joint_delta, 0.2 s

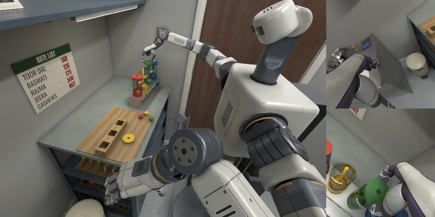R joints 70 83 -58 67 92 -64 -14, 527 -665 1127, 0 1 -100, 100 -8 0, 58, tips 16 9 125, 24 81 125, 6 83 125, -10 42 56, -22 42 51. L joints 121 88 -97 140 -100 82 -127, 400 310 1185, 0 0 -100, -100 0 0, 96, tips 15 12 123, 21 -106 124, 4 -106 125, -13 -107 122, -28 -104 102. Torso joints 779. Base. Camera 350 499 1589, 2 -79 -61, -99 -9 7

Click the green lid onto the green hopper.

R487503495504508517499485t502533494i499483497m500484496r500500500l501499501 B500500500
